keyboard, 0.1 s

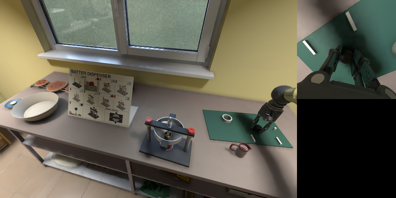R 631 629 525, 0 100 0, -60 0 80, 35. Base. Camera 664, 0 63 78, 100 0 0

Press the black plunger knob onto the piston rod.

> r1 x34
